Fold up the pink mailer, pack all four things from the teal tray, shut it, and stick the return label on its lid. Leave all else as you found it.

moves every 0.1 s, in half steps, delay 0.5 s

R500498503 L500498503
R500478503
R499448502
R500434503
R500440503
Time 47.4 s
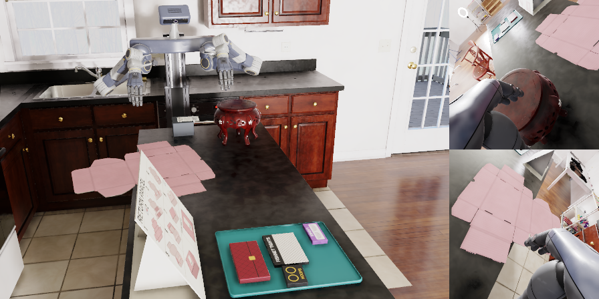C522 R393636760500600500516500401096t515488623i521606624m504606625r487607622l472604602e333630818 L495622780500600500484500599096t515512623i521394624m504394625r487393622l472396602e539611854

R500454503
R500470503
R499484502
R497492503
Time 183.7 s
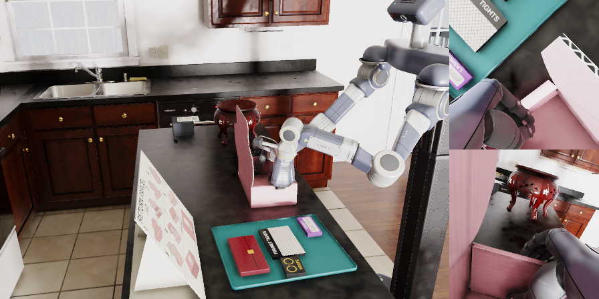C522 R531678651457585530501467595058t515510624i521584625m504584625r487584622l472587609e600643670 L541664583482564575499424565000t517462623i521451625m505461619r489456618l472447609e620631538

R516460493490478484500t499491502i500503501m500499501e512512492 L522448502499504502500m500497501
R519462495494478482500t499490501e531524466 L519464490487518503500
R520468498497476482500e533522460 L511486478475534505500m501501500
R516478508502470486500t500498500e525518489 L505498475471540507500
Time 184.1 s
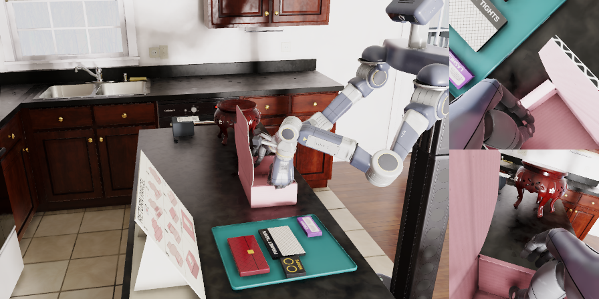C522 R530669648458590511493485599039t516523623i521576625m504579624r487578622l472580609e600643676 L540662584483564575499424565000t516462623i521451625m503455622r488450621l472447609e620631538

R514486517506464492500 L505502475471540504500
R513488522509462495500 L506500477471542504500t501496500e493470486
R513488522508462494500 L508500478471542507500e497472485
R515488520507462495500 L508500478471540507500
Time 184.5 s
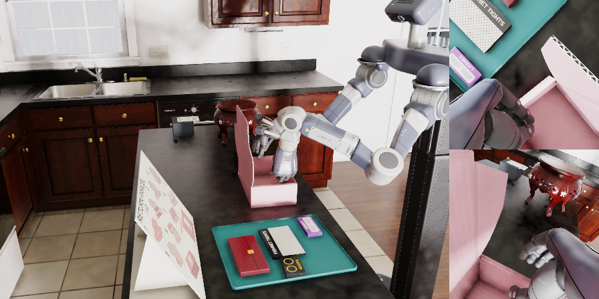C522 R534660646470595497476495597045t515517624i521577626m504578625r487578622l472580609e604647672 L544654582488569572506429570000t516462623i521451625m503449625r487449621l472447609e619626536

R516488518507462495500 L506500477471540507500
R514488517508462494500 L508502478471540507500t501497499
R513488519508462494500 L505506481472540508500
R513488519507462495500 L497516487480542512500e517496483
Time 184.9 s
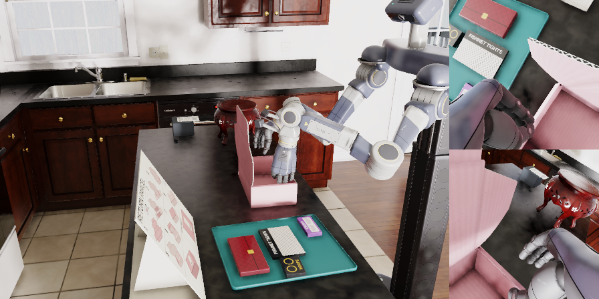C522 R537657649478597495450493586046t515516624i521577626m504577625r487578622l472580609e608651677 L545655576506583555533446578000t516461624i521450625m504450625r487449621l472447609e618620532

R515488520507460495500 L494524495486544517500e524506481
R515486520508460494500 L491530498491544521500e531518482
R514486517509462495500 L487534500493544520500
R513488516507466495500 L487536500495544522500
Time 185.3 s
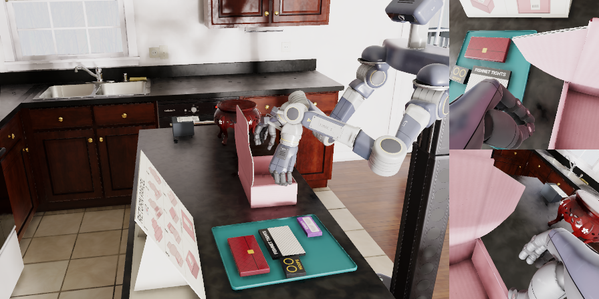C522 R540654652484599495427491567046t515516624i521577626m504577625r487578622l472580609e611654684 L547656570515594532559466573000t516461624i521450626m504450625r487449621l472447609e619617529

R511492515507470495500 L487536500495544522500
R508492512505478497500 L487540500495540519500
R506494508501486498500 L490544499496532515500e525520495
R503496505500494500500 L496552499498520509500e517520501
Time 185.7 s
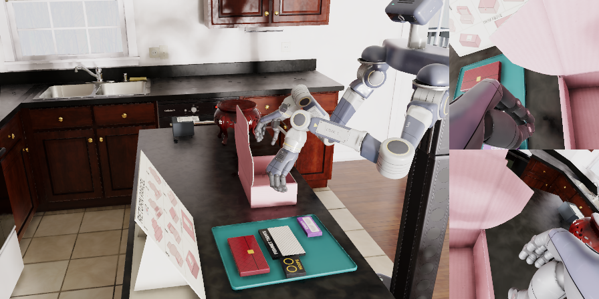C522 R543651657489599496410492542046t515516624i521577626m504577625r487578622l472580609e614655689 L544662567511598517584482551000t516461624i521450626m504450625r487449621l472447609e626620525

R503500503500498500500 L500556500e512524507
L502548501
L503532497
L506516487
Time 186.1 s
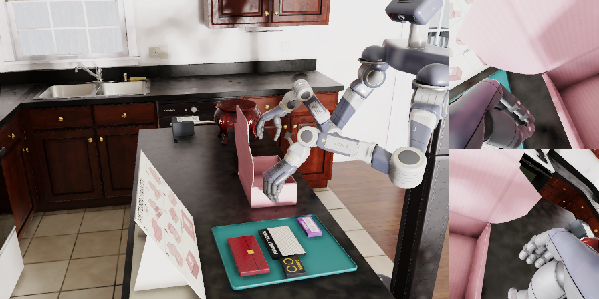C522 R545649659493600499403493522046t515516624i521577626m504577625r487578622l472580609e614655692 L541671567501599511597497522000t516461624i521450626m504450625r487449621l472447609e633625523

L506504477
L507498472
L507498470
L507498470
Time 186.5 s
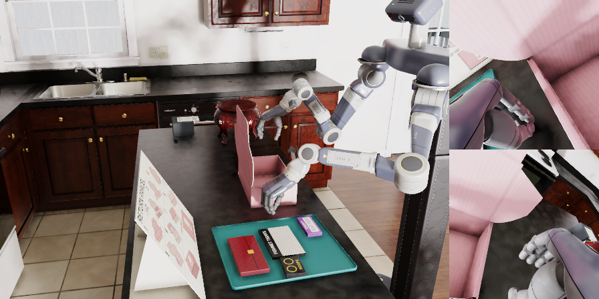C522 R545649660493600499402493520046t515516624i521577626m504577625r487578622l472580609e615656692 L540682567499599510599499516000t516461624i521450626m504450625r487449621l472447609e635630525

L506498471e512492489
L506498471e510492491
L506494474i500501499r500499500e510492491
L509472492497502500500t501507501i500491502m500490502r500495501l499491502e503486490
